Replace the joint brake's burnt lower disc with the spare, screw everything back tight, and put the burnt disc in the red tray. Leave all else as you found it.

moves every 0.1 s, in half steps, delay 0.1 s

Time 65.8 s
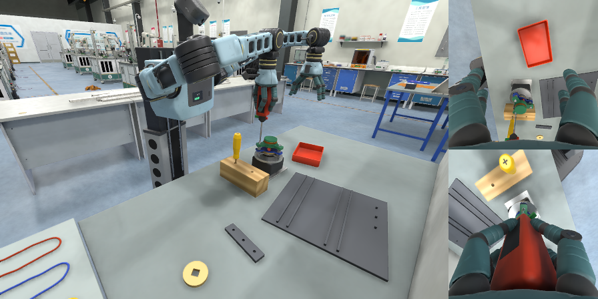C527 R537550438501600501476500597016t519485629i519517630m481519631r481483630e483509384 L591545479500600500570500428112t519566631i519434631m481434631r481566631e549496542

hold
hold
hold
hold
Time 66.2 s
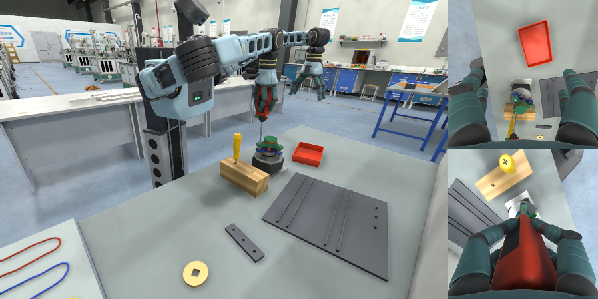C527 R537550438501600501476500597016t519485629i519517630m481519631r481483630e483509384 L591545479500600500570500428112t519566631i519434631m481434631r481566631e549496542

R498506499 L492504494t500488500i500512500m500512500r500488500
R498498499 L483510486
R498490499 L468522472t500489500i500511500m500511500r500489500
R497480500 L451532458t500489499i500510499m500510499r500490499
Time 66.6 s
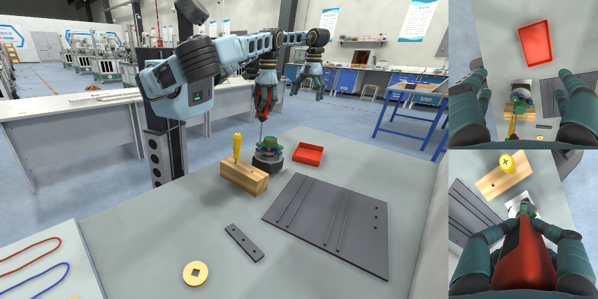C527 R537550438501600501476499597016t519485629i519517630m481519631r481483630e483509385 L590546478500600500570500428095t519555631i519444632m481444632r481556632e549496542

R496472499 L432542444t500489500i500511500m500511500r500489500
R496468492 L417550434t500490500i500511500m500511500r500489500
R495474469 L409558428t500496500
R495480442 L407562424t500485499i500524498m500524498r500476498
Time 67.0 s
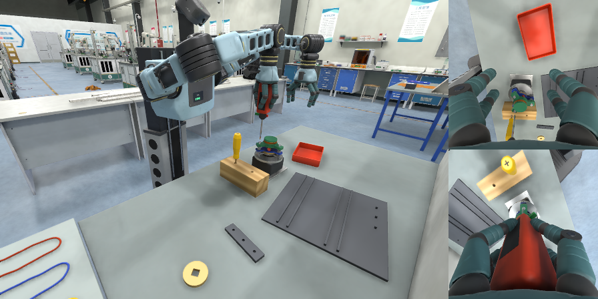C527 R537546437501600501475499597016t519485629i519517630m481519631r481483630e483507385 L580554468500600501570500428071t519543631i519456631m481456631r481544631e549496538

R492488411 L406562421t500495500i500506500m500506500r500494500e498502440
R484492391 L406562421499502502500t500502500i500497500m500497500r500503500e496502433
R469494382 L408562422i500491500m500491500r500509500
R449496385 L410560426t500504500
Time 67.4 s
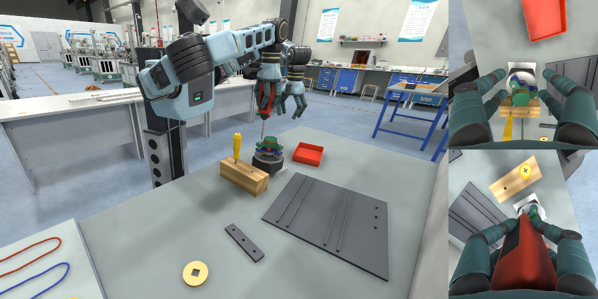C527 R536544423501600501475499597016t519485629i519517630m481519631r481483630e475509377 L565564455500600501569501428060t519539631i519463631m481463631r481537631e549496527

R429500396 L418556432
R415510410 L429546442
R403528433 L447534457
R400546458 L463522473
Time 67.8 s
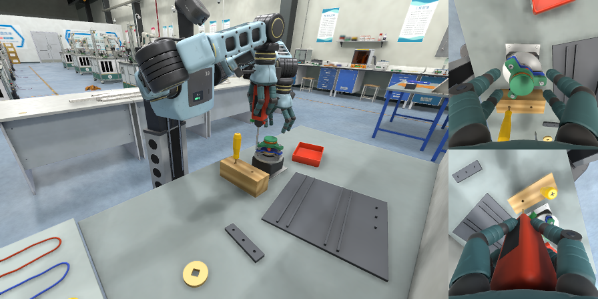C527 R525545405501600501476499597016t519485629i519517630m481519631r481483630e459514368 L552573444500600501569501428065t519541631i519459631m481459631r481541631e547498517

R406552480 L479512488
R419550494
R440538502
R459526503
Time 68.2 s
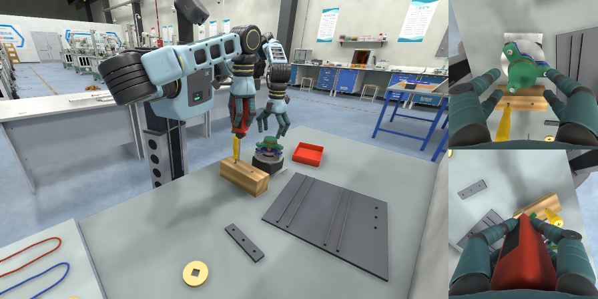C527 R510554401501600501476499597016t519485629i519517630m481519631r481483630e445519364 L549575441500600501569501428065t519541631i519459631m481459631r481541631e547499515

R479514502
hold
hold
hold
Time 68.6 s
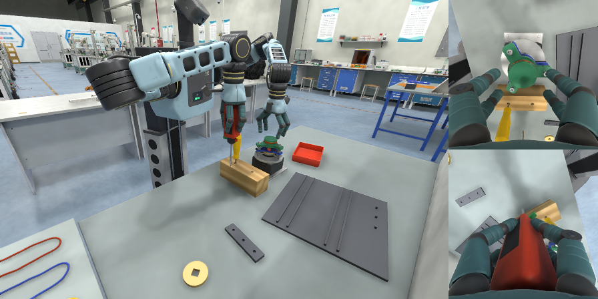C527 R507557401501600501476499597016t519485629i519517630m481519631r481483630e442521363 L549575441500600500569501428065t519541631i519459631m481459631r481541631e547499515

hold
hold
hold
R498496506 L501500506
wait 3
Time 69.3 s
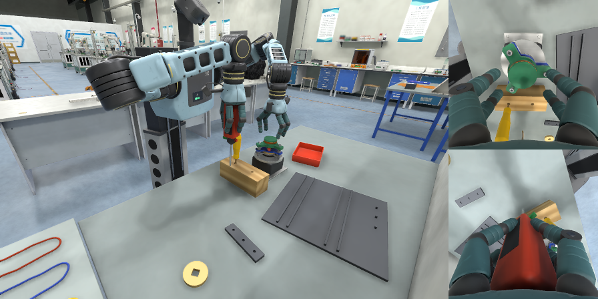C527 R507557401501600501476499597016t519485629i519517630m481519631r481483630e442521363 L549575441500600500569500428065t519541631i519459631m481459631r481541631e547499515

hold
L498506503t500495500i500505500m500505500r500495500
L498514503
L497530505498502499500t500495500i500505500m500505500r500495500
L497542505t500495500i500505500m500505500r500495500
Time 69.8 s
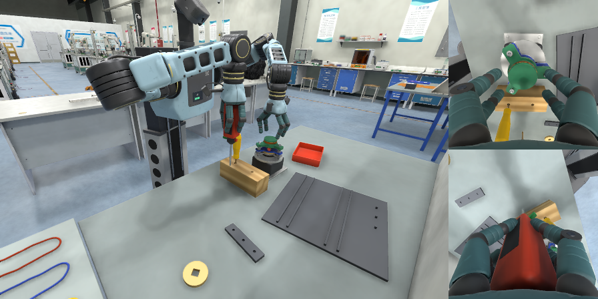C527 R507557401501600501476499597016t519485629i519517630m481519631r481483630e442521363 L549577441500600500569501428058t519537631i519463631m481463631r481537631e547500515

L499542504t500495500i500505500m500505500r500495500
L499532504t500495500i500505500m500505500r500495500
L500518503t500495500i500505500m500505500r500495500
Lt500495500i500505500m500505500r500495500
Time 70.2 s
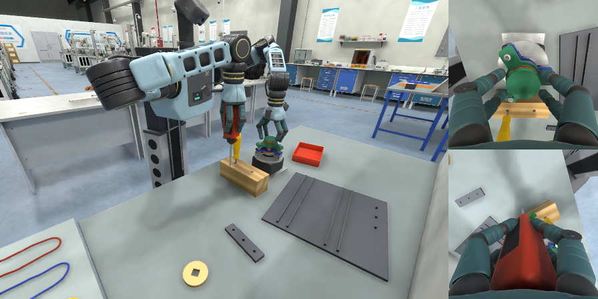C527 R507557401501600501476499597016t519485629i519517630m481519631r481483630e442521363 L549583441500600500568500427047t519531631i519468631m481468631r481532631e548502514

Lt500495500i500505500m500505500r500495500
L498500503t500495500i500505500m500505500r500495500
Lt500499500i500501500m500500499r500498500
Lt500490497i500515496m500515496r500486496
Lt500481493i500529489m500529489r500471489
Lt500474489i500538482m500539482r500462482
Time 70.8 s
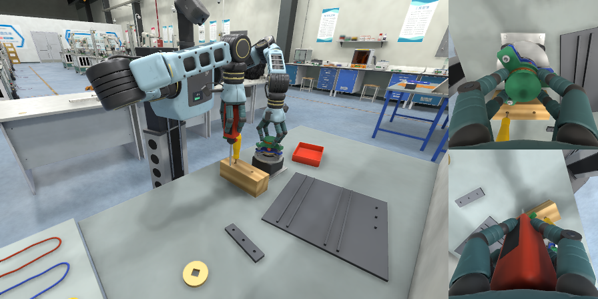C527 R507557401501600501476499597016t519485629i519517630m481519631r481483630e442521363 L549584441500600500568500427036t519526631i519473631m481473631r481527631e548502514

Lm500538483
L498496503t499476491
L498486503t499477491
L498478503
L498478503
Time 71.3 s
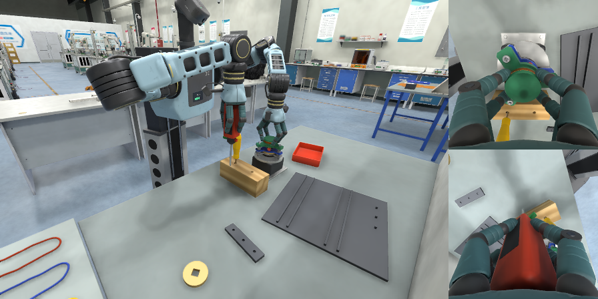C527 R507557401501600501476499597016t519485629i519517630m481519631r481483630e442521363 L549583441500600500568500427033t519524630i519474630m481473630r481526631e548502514

hold
hold
L500490503
L500492503
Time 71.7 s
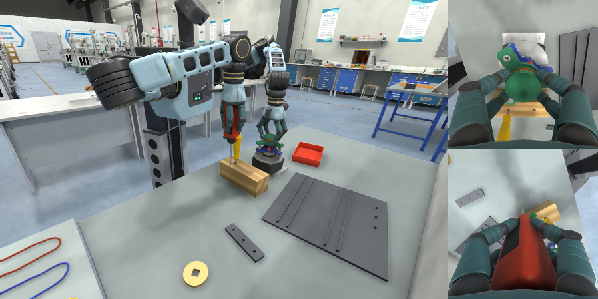C527 R507557401501600501476499597016t519485629i519517630m481519631r481483630e442521363 L549582441500600500568500427033t519524630i519474630m481473630r481526631e548501514

hold
L498492506
L499484509
L503480524
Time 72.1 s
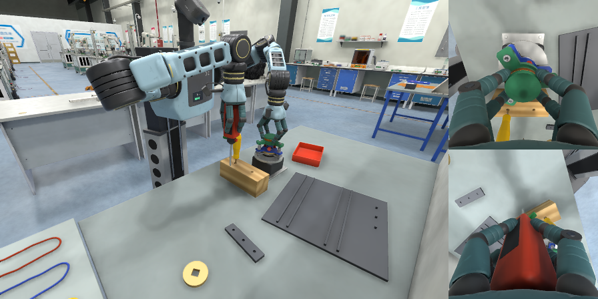C527 R507557401501600501476499597016t519485629i519517630m481519631r481483630e442521363 L549581442500600500568500427033t519524630i519474630m481473630r481526631e548501515

L508482547
L515488579e510482566
Re502494501 L522494604e511482589
L523498619e510486603
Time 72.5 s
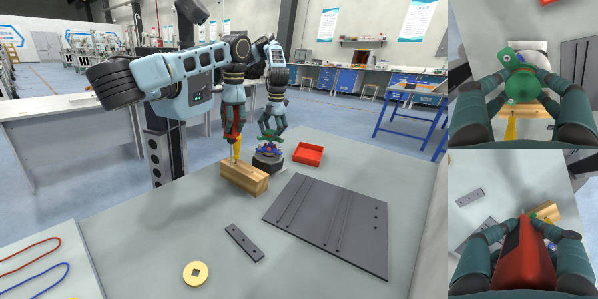C527 R507557401501600501475499597016t519485629i519517630m481519631r481483630e442520363 L551579452500600500568499427033t519524630i519475630m481473630r481526631e549498525

L524504625e507494611
L521524618
R499496502 L517556603e514532581
L515584586e526566567
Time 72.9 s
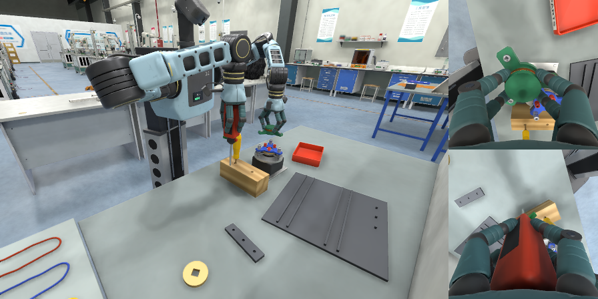C527 R507557401501600501476499597016t519485629i519517630m481519631r481483630e442520363 L555583471500600499568499427033t519524630i519474630m481473630r481526631e551498542

L512602573e532592562
L512606560e529598545
L508606545e524594529
L502594528e517578510
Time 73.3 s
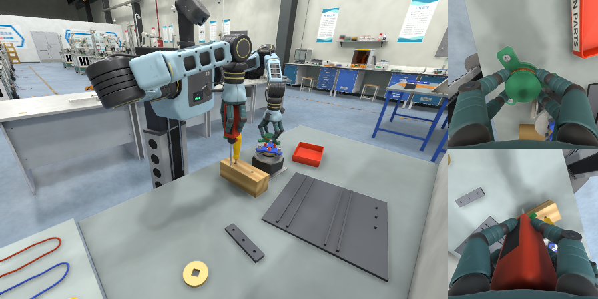C527 R507557401501600501476499597016t519485629i519517630m481519631r481483630e442520363 L557601481500600500568500427033t519524630i519474630m481474630r481526631e555513551

L498576513
L497556505
L499538502
L499522502
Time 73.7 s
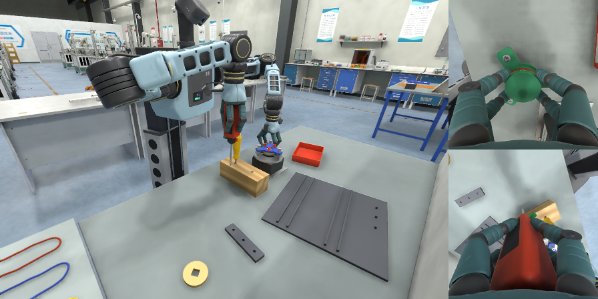C527 R507557401501600501476499597016t519485629i519517630m481519631r481483630e442520363 L557613483500600500568500427033t519524630i519474630m481473631r481526631e557521550

L499508502
hold
hold
hold
hold
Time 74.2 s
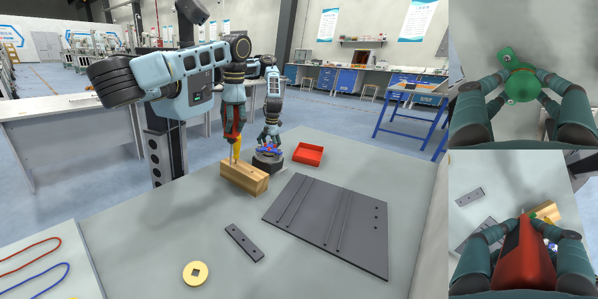C527 R507557401501600501476499597016t519485629i519517630m481519631r481483630e442520363 L557614483500600500568500427033t519524630i519474630m481474631r481526631e557522550

L497496500
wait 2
L497498500t499488497i501520494m501520494r501480494
L497494500t500499500i500499500m500499500r500499500
L497482500t500502500i500498500m500498500r500502500
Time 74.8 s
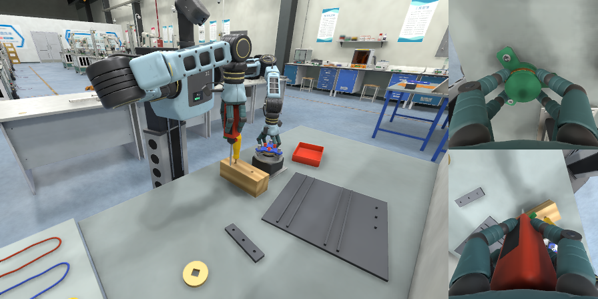C527 R507557401501600501476499597016t519485629i519517630m481519631r481483630e442520363 L557614483500600500568500427036t519525630i519473631m481472631r481527631e557522550

L498464499t500504500i500496500m500496500r500504500
L495440494500508500500t500511500i500491500m500491500r500510500
L493420485500516500500t500518500i500484500m500483500r500516500
L488402472500524500500t499513500i500487500m500488500r500512500
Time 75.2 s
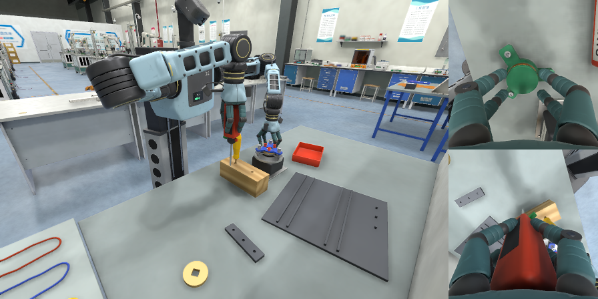C527 R507557401501600501476499597016t519485629i519517630m481519631r481483630e442520363 L557606482500600500566500425056t519536631i519464631m481463631r481536631e556519551

L484392457500528500500i500493500m500494500
L479388443500532500500e493450458
L475396431502534501500e495454445
L470422415502534501500t500500501
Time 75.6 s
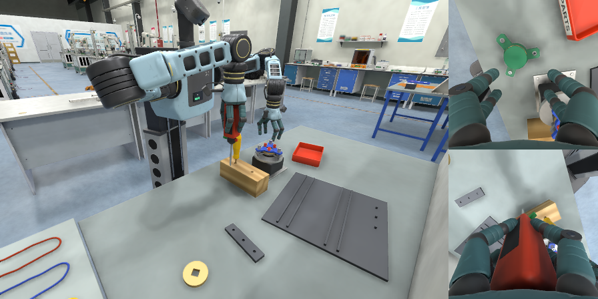C527 R507557401501600501476499597016t519485629i519517630m481519631r481483630e442520363 L554589473500600500552500415069t518543630i519457631m481457631r481542631e555511546

L463452397500532500500
L459478385500532500500
L458492379498532499500
L460498391498528499500
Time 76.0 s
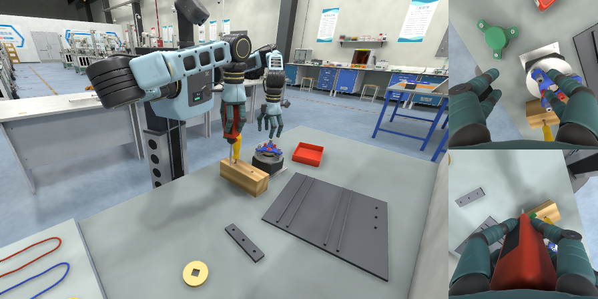C527 R507557401501600501476499597016t519485629i519517630m481519631r481483630e442520363 L549582455500600501535501406069t518543631i519457631m481457631r481542631e555509529

L466498407497524500500
L474498433497516500500
L484500457497512500500
L491500479
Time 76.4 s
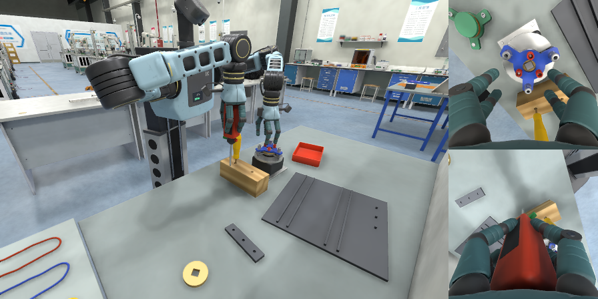C527 R507557401501600501476499597016t519485629i519517630m481519631r481483630e442520363 L544582441500600501524501403069t518543631i519457631m481457631r481542631e553511516

L496500492
hold
hold
hold
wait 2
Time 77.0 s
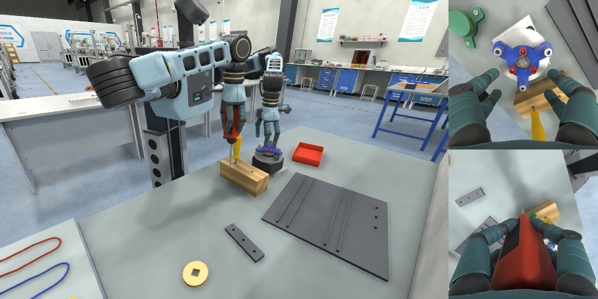C527 R507557401501600501476499597016t519485629i519517630m481519631r481483630e442520363 L543582440500600500523500403069t518543631i519457631m481457631r481542631e552511515

L501498506
hold
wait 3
L499508502499500502500t500498500i500504500m500504500r500496500
L499518502499500504500t500492499i500514499m500514499r500486499
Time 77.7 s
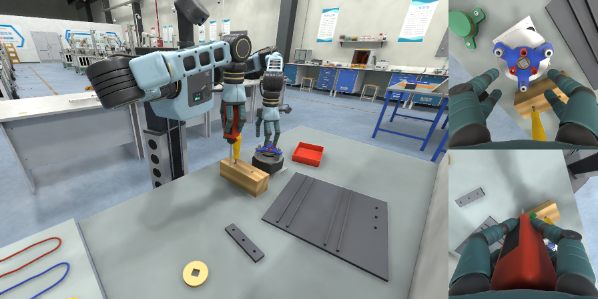C527 R507557401501600501476499597016t519485629i519517630m481519631r481483630e442520363 L544582440500600500523500403069t518543631i519457631m481457631r481542631e552511515

L500534503t500497500i500506500m500506500r500494500
L500548503499500504500t500501500i500498500m500498500r500502500
L499556504t500503500
L498560503e503524490
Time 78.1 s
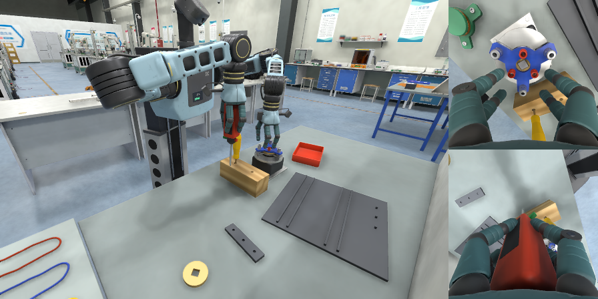C527 R507557401501600501476499597016t519485629i519517630m481519631r481483630e442520363 L544588440498600500523500403061t518540631i519463631m481463631r481537631e553515514

L498548503499500502500
L498536503
hold
L500508503
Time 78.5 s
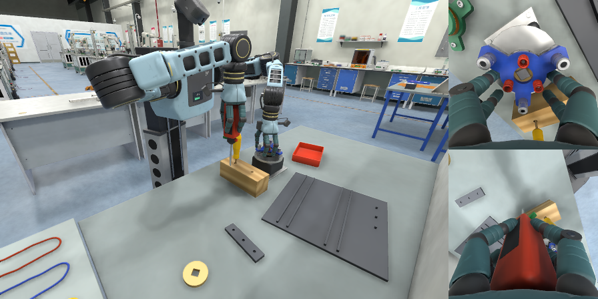C527 R507557401501600501475499597016t519485629i519517630m481519631r481483630e442520363 L544596440497600499523500403065t518541631i519460631m481460631r481540631e554518513

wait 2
L498500503
hold
Lt500495500i500505500m500505500r500495500
hold
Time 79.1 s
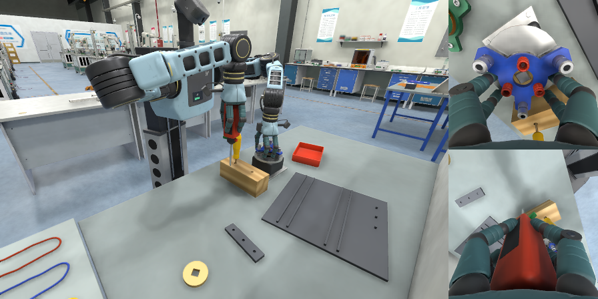C527 R507557401501600501476499597016t519485629i519517630m481519631r481483630e442520363 L544597440497600499523500403064t518541631i519460631m481460631r481540631e554518513

Lt500495500i500505500m500505500r500495500
Lt501500500i500501500m500505500r500495500
Lm500505500r500495500
Lm500505500r500495500
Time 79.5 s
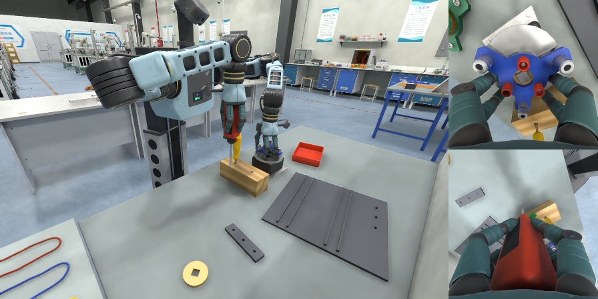C527 R507557401501600501476499597016t519485629i519517630m481519631r481483630e442520363 L544597440497600499523500403059t519537631i519463631m481466631r481534631e554518513

Lm500505500r500495500
Lt499500500m500505500r500495500
Lm500505500r500495500
Lm500505500r500495500
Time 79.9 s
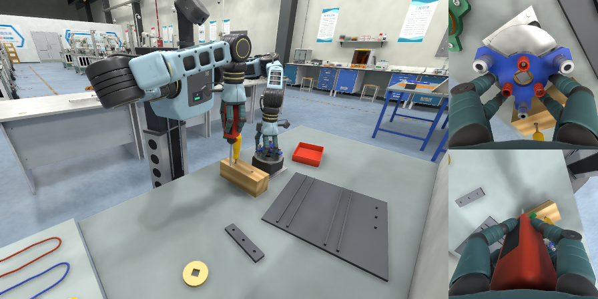C527 R507557401501600501476499597016t519485629i519517630m481519631r481483630e442520363 L544597440497600499523500403059t519538631i519462631m481471631r481528631e554518513

Lm500505500r500495500
Lm500505500r500495500
Lm500505500r500495500
Lm500505500r500495500
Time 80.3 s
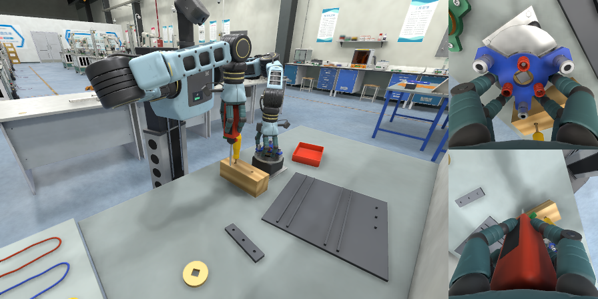C527 R507557401501600501475499597016t519485629i519517630m481519631r481483630e442520363 L544597440497600499523500403059t518538631i519462631m481477631r481523631e554518513

Lm500505500r500495500
Lm500505500r500495500
Lm500505500r500499500
Lt500496500i500506500m500505499r500495499
Lt500490499i500515498m500513495r500486495
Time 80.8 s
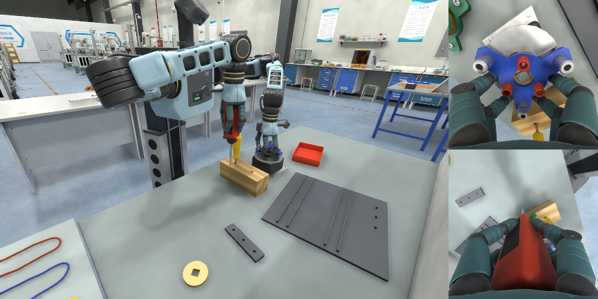C527 R507557401501600501476499597016t519485629i519517630m481519631r481483630e442520363 L544597440497600499523500403055t518536631i519464631m481483631r481517631e554518513

Lt500484497i500524495m500521490r500478490
Lt500484497i500525495m500523490r500477490
Lm500522490
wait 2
L499490502500500497500
L498482503501500496500
L498470503
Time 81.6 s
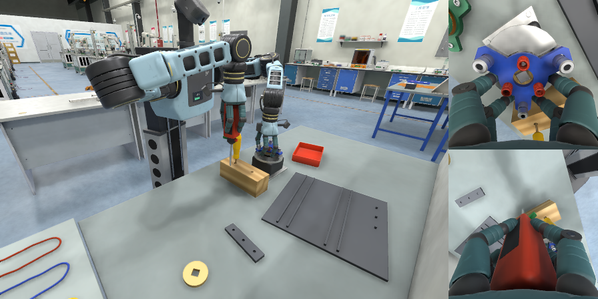C527 R507557401501600501476499597016t519485629i519517630m481519631r481483630e442520363 L544596440497600500523500403054t518535631i519464631m481483631r481517631e553518513

L498460503
L499448502
L499436504
L503436520
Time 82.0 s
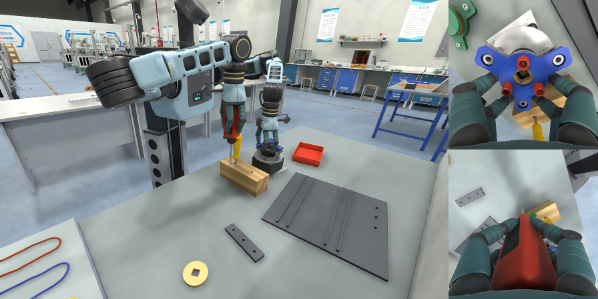C527 R507557401501600501475499597016t519485629i519517630m481519631r481483630e442520363 L544589440498600500523500403054t518535631i519464631m481483631r481517631e553514514

L507442539
L515462572
L520480603
L527494625
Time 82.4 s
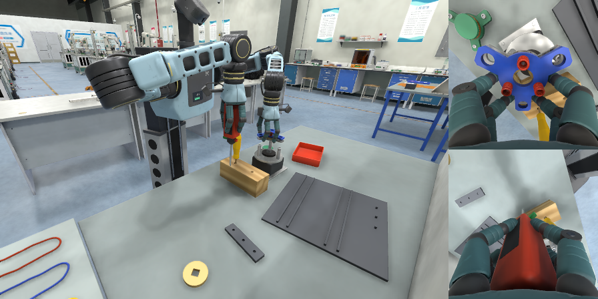C527 R507557401501600501476499597016t519485629i519517630m481519631r481483630e442520363 L546582449498600499523500403054t518535631i519464631m481483631r481517631e555510524

L528502633e508494623
L527512632
L522526624
L517558600
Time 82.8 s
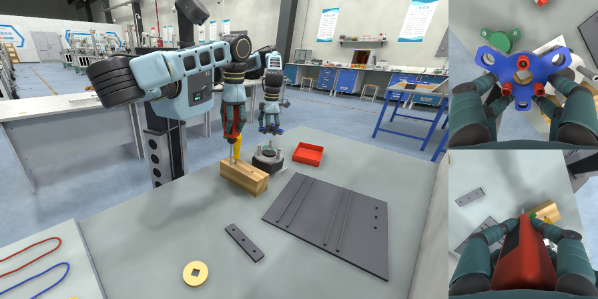C527 R507557401501600501475499597016t519485629i519517630m481519631r481483630e442520363 L550584470498600499523499403054t518535631i519464631m481483631r481517631e555510545

L514588574
L508608550
L506608533
L502590521501500498500e508534496
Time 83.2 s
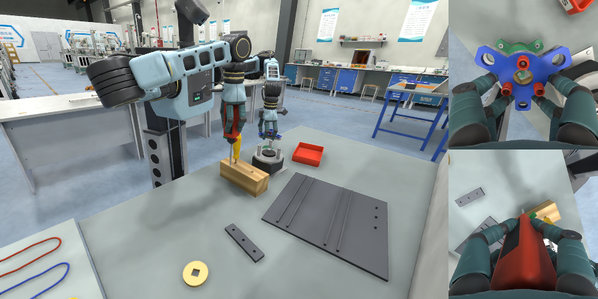C527 R507557401501600501476499597016t519485629i519517630m481519631r481483630e442520363 L552600480498600500523500403054t518535631i519464631m481483631r481517631e556518552

L499570512e507524490
L498548506e505516489
L498530503e504512488
L498516503
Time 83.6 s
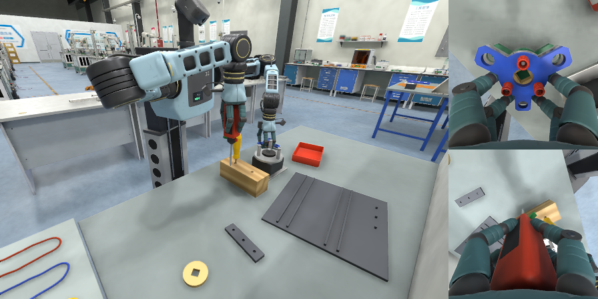C527 R507557401501600501476499597016t519485629i519517630m481519631r481483630e442520363 L553610482498600500523500403054t518535631i519464631m481483631r481517631e557522551

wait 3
L499498502t500493499i500513498m500511496r500489496
L499496502t500499500i500499500m500501500r500501500
L499486502498496499500t500502500i500498500m500498500r500502500
L497470500498494499500t500504500i500496500m500496500r500504500
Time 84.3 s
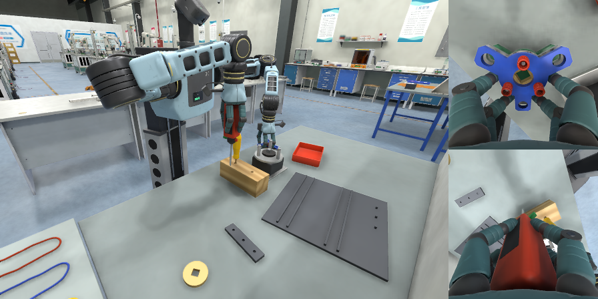C527 R507557401501600501476499597016t519485629i519517630m481519631r481483630e442520363 L553611482499600500523500403057t518536631i519463631m481482631r481519631e557522551

L498442499500486500500t500510500i500490500m500484500r500516500
L497418493501480498500t500513500i500486500m500473499r500526500
L496394475501472498500t500507500i500493500m500478500r500522500
L492384453501468498500t500499500i500500499e494448471
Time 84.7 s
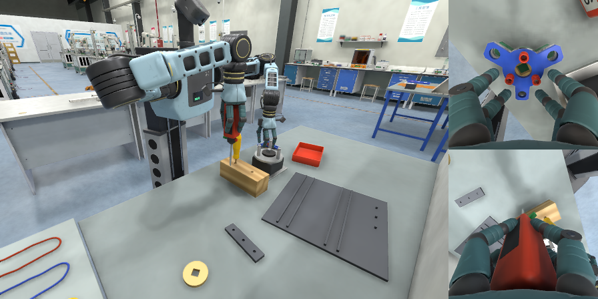C527 R507557401501600501476499597016t519485629i519517630m481519631r481483630e442520363 L553601481499600500531500405079t518548631i519453632m481463632r481536632e556517552

L490392424500464500500e496448436
L487412400500462500500
L485446379500462500500i500501500
L485472366500464500500
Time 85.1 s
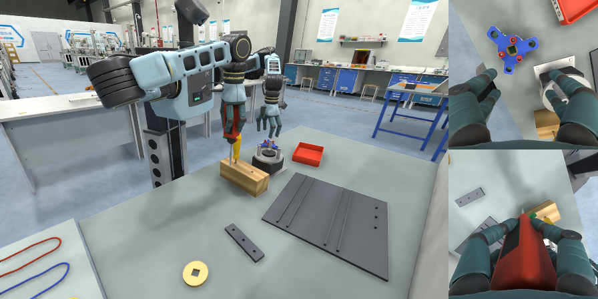C527 R507557401501600501476499597016t519485629i519517630m481519631r481483630e442520363 L552585468500600500550500413074t518545631i519455631m481455631r481545631e556510540

L484492371500468500500
L485498384498472499500
L487500412498478499500
L490500441498484499500
